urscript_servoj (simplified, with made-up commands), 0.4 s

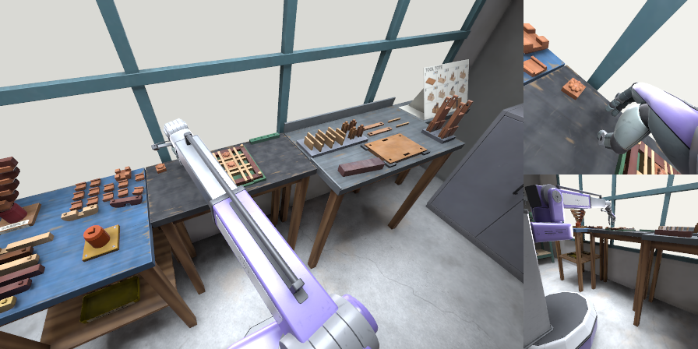R joints -11 97 236 -6 -61 10, 857 162 885, -1 -1 -100, 100 5 -1, 37, tips 15 21 122, 23 74 123, 7 74 123, -9 31 78, -18 32 70. Torso joints 502. Base. Camera 32 138 1487, 67 -30 -68, -41 -91 0
servoj([-0.2004, 1.6908, 0.236, -0.1076, -1.0588, 0.1665])
rq_move(153)
set_thumb([0.015, 0.021, 0.122])
set_index([0.023, 0.074, 0.123])
set_middle([0.007, 0.074, 0.123])
set_ring([-0.009, 0.031, 0.078])
set_little([-0.018, 0.032, 0.070])
set_torso([0.502])
set_base([0.000, 0.000, 0.0000])

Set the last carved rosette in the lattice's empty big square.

servoj([-0.2953, 1.6761, 0.287, -0.1386, -1.0440, 0.2258])
set_ring([-0.009, 0.031, 0.077])
set_little([-0.018, 0.033, 0.070])
set_base([0.000, 0.000, 0.0001])
